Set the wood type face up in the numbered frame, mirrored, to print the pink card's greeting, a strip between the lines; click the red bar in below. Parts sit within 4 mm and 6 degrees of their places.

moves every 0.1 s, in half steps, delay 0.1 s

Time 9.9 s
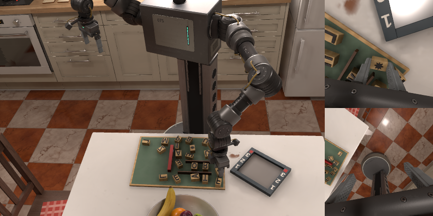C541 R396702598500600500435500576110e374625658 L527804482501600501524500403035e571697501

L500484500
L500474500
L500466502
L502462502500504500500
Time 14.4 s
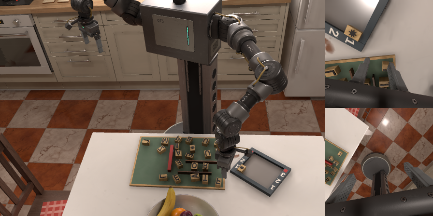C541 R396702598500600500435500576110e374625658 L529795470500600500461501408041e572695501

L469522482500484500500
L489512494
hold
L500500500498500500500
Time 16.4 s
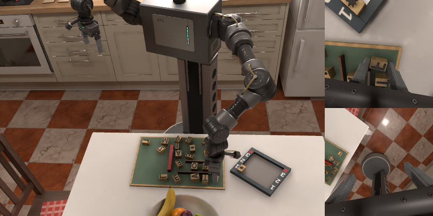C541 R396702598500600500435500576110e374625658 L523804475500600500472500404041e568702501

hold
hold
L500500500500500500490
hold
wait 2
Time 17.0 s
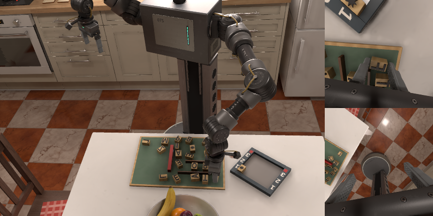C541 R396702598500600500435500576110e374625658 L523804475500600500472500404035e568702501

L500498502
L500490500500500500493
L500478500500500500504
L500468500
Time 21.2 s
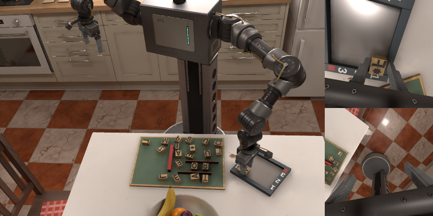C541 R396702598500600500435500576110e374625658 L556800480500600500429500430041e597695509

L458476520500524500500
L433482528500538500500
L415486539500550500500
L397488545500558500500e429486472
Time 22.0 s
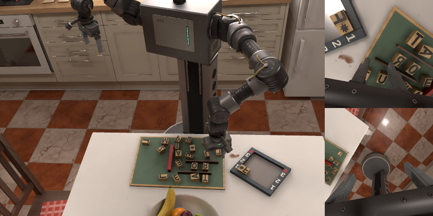C541 R396702598500600500435500576110e374626658 L521794496500600500400500494041e572692501

L392506550500564500500e389498488
L405508544500556500500
L422512536500546500500
L445514524500532502500
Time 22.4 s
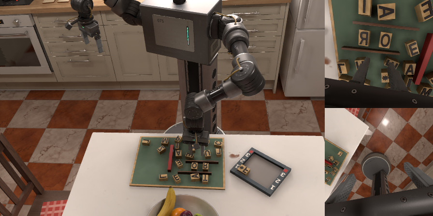C541 R396702598500600500435500576110e374626658 L501796505501600500406501533041e551692499

L468514515500520502500
L483510509500510502500
L494506503500504500500
hold
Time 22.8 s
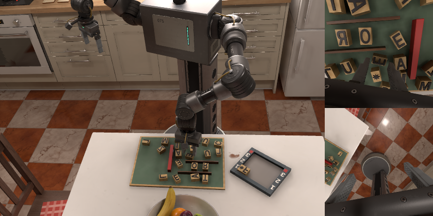C541 R396702598500600500435500576110e374626658 L497798507500600500409500542041e546694500

L500500500
hold
L500502500
L500512500
L500524500
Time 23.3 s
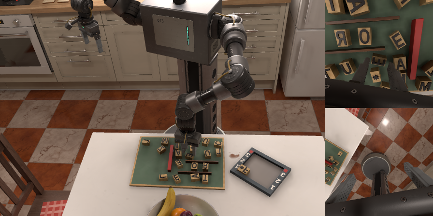C541 R396702598500600500435500576110e374626658 L497799507500600500409500542041e546695500

L500526500
L500522502
hold
L502504500
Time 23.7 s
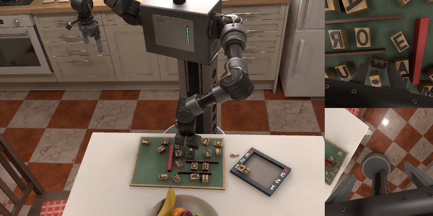C541 R396702598500600500435500576110e374626658 L497804507500600500409500542041e545698500

hold
hold
L500500500
L500500500500500500490
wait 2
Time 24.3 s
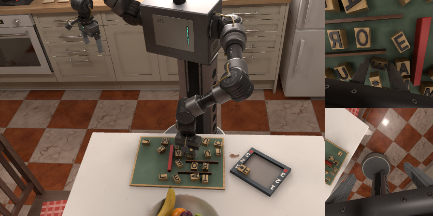C541 R396702598500600500435500576110e374626658 L497804507500600500409500542041e545698500

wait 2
L500500500500500500493
L500494500500500500504
L500484500
L500474500
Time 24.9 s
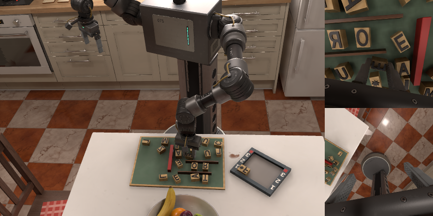C541 R396702598500600500435500576110e374626658 L497803507500600500409500542035e546697500

L500466500
L502464500500498500500
L508464497500494500500
L521470491500488500500
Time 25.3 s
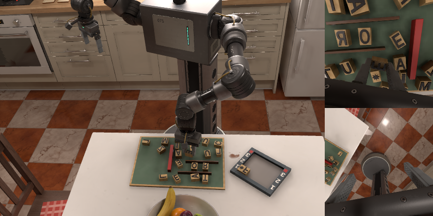C541 R396702598500600500435500576110e374626658 L497797507500600500409500541035e548692500

L538480482500480500500e540480498
L558488471500470500500e559486500
L577490462500460500500e581490500
Re500500500 L593492458500450500500e594494506
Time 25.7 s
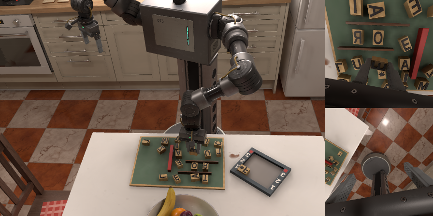C541 R396702598500600500435500576110e374625658 L506793502500600500403500526035e559690499

L602494453500444500500
L608500450500442500500
L608498448500442500500
L608504450500442498500
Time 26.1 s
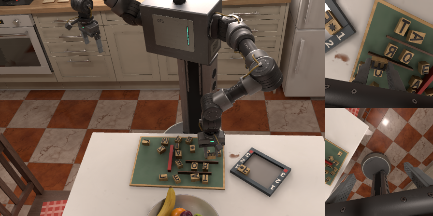C541 R396702598500600500435500576110e374626658 L526792493500600500401500488035e579690503

L608506450500442498500
L604510450500444500500e569502526
L598512453500446500500
L587512457500454500500
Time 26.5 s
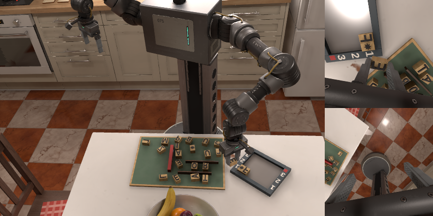C541 R396702598500600500435500576110e374626658 L547793483500600500413500450035e594691508

L570514468500462498500
L549514477498474498500
L530514485498482500500
L515510492500492500500
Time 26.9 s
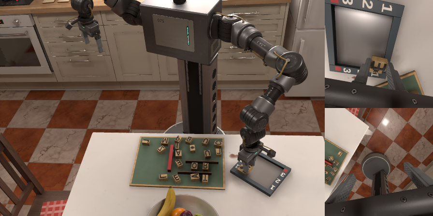C541 R396702598500600500435500576110e374626658 L560796476500600500428500431035e599693510

hold
L500500500
hold
hold
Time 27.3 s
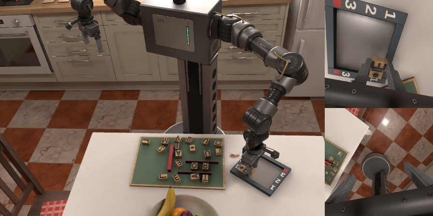C541 R396702598500600500435500576110e374626658 L561797476500600500429500429035e599694510

L500510500
L500522500
L500530500
L498528500
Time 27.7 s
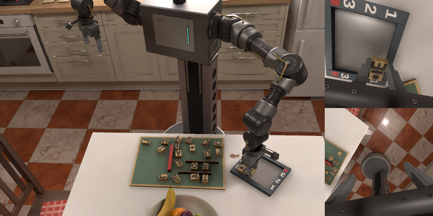C541 R396702598500600500435500576110e374626658 L561801476500600501429501429035e598696510

L496522501
L496516503
L496508503
L496504503
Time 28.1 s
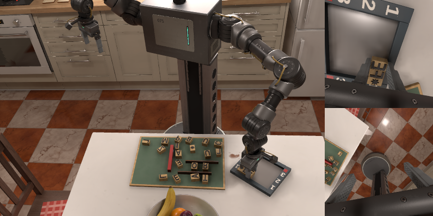C541 R396702598500600500435500576110e374626658 L561804476500600500429500429035e596698509

L498502500
hold
L500500500
L500500500500498500500
hold
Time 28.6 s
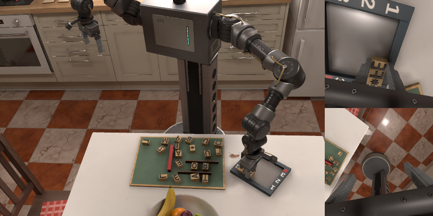C541 R396702598500600500435500576110e374626658 L560804476500600500429500429035e596698509

hold
L500500500500500500510
L500500500500500500506
hold
hold
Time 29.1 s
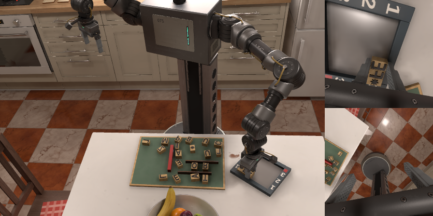C541 R396702598500600500435500576110e374626658 L560804476500600500430500429041e596698509

L500494500
L500482500
L498470502500504500500
L497466505500508500500
